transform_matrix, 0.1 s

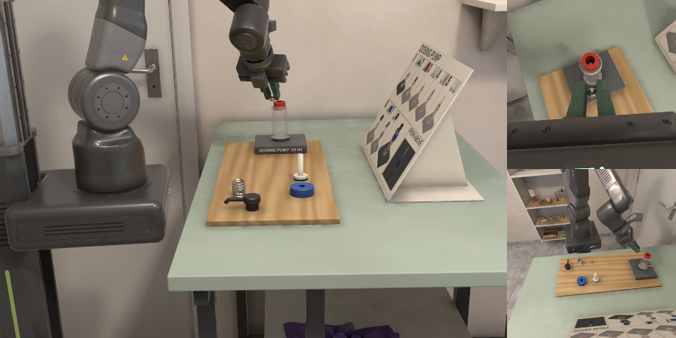R 421 239 164, 26 60 -76, 91 -41 0, 12. Camera 279 -1280 475, 6 95 -31, 100 -7 -3
matrix: 0.310 0.914 0.262 0.421 0.691 -0.406 0.599 0.239 0.654 -0.004 -0.757 0.164; gripper: 0.012

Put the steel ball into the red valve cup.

matrix: 0.297 0.922 0.250 0.432 0.691 -0.388 0.609 0.264 0.658 -0.008 -0.753 0.164; gripper: 0.009
